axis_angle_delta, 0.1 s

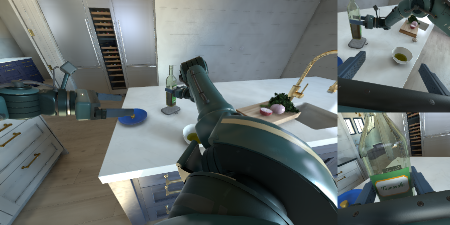R 514 -711 181, 99 -14 -1, -14 -99 1, 61. L 392 -254 294, -31 -89 -33, -95 33 1, 110. Camera 81 -74 472, 48 -69 -54, -82 -57 0

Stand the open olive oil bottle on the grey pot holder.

right position: 0.0 0.0 0.2; rotation: -0.22 -0.96 -0.18 0.2; gripper: 5.2
left position: -0.1 0.1 0.1
